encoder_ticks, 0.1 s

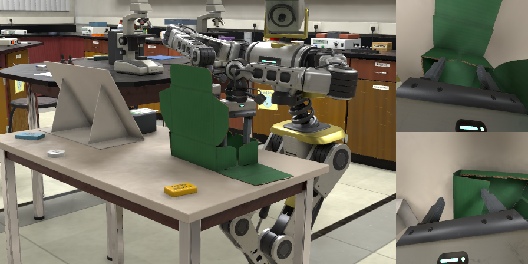R joints 106 12 -102 96 104 -81 62, 400 7 107, 2 -2 -100, -33 94 -3, 86. L joints 84 53 -81 108 87 -95 -34, 430 226 84, 2 1 -100, 100 2 2, 75. Torso joints 311. Base. Camera 1382 1453 454, -54 -81 -22, -83 55 1
3251,2185,884,3140,3227,1125,2748,86,3002,2648,1127,3273,3033,969,1657,75,311,0,0,2048

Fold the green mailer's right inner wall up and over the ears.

3228,2182,866,3153,3210,1158,2871,86,2986,2647,1117,3266,3030,982,1648,77,310,0,0,2048
